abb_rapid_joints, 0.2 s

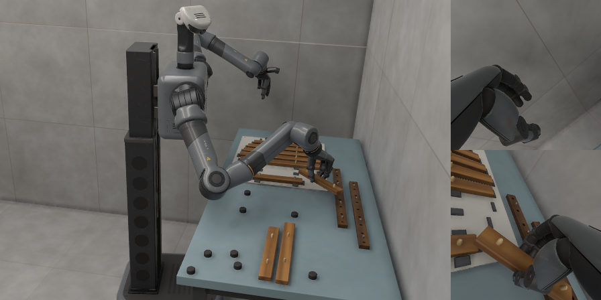R joints 16 42 -16 120 49 -77 4, 554 -191 72, 1 3 -100, 81 58 2, 30, tips 16 23 123, 26 70 124, 6 70 124, -14 43 56. L joints 54 128 -75 130 64 -68 107, 408 563 168, 0 1 -100, -26 -97 -1, 40, tips 17 -18 124, 26 -75 124, 6 -75 125, -13 -40 66. Torso joints 595. Base. Camera 188 -1777 814, 1 93 -38, 100 0 4
T_ROB_R: MoveAbsJ [16.3,42.0,-15.7,119.6,49.3,-76.7,3.8], vmax, fine, tool0;
T_ROB_R: g_MoveTo 29.9;
T_ROB_R: Set_thumb [16.5,23.5,123.3];
T_ROB_R: Set_index [25.6,69.8,124.3];
T_ROB_R: Set_middle [5.6,69.9,124.3];
T_ROB_R: Set_ring [-13.6,42.8,56.0];
T_ROB_L: MoveAbsJ [54.2,127.5,-75.0,130.3,64.1,-68.3,107.3], vmax, fine, tool0;
T_ROB_L: g_MoveTo 40.4;
T_ROB_L: Set_thumb [16.5,-18.2,123.7];
T_ROB_L: Set_index [26.1,-75.1,124.3];
T_ROB_L: Set_middle [5.6,-75.0,124.6];
T_ROB_L: Set_ring [-13.1,-40.1,66.4];
Set_torso [595.0];
Set_base [0.0,0.0,0.0];

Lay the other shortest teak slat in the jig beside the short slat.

T_ROB_R: MoveAbsJ [19.7,38.8,-21.2,120.7,47.6,-77.7,4.8], vmax, fine, tool0;
T_ROB_R: g_MoveTo 15.4;
T_ROB_R: Set_thumb [18.5,41.4,119.2];
T_ROB_R: Set_index [24.6,61.7,122.3];
T_ROB_R: Set_middle [5.6,61.7,121.5];
T_ROB_R: Set_ring [-13.4,42.4,56.1];
T_ROB_L: MoveAbsJ [54.3,127.6,-74.9,130.3,64.2,-68.3,107.2], vmax, fine, tool0;
T_ROB_L: g_MoveTo 39.7;
T_ROB_L: Set_thumb [16.5,-18.4,123.6];
T_ROB_L: Set_index [26.0,-75.2,124.3];
T_ROB_L: Set_middle [5.6,-75.6,124.6];
T_ROB_L: Set_ring [-13.1,-40.1,66.5];
Set_base [-0.1,0.0,0.0];
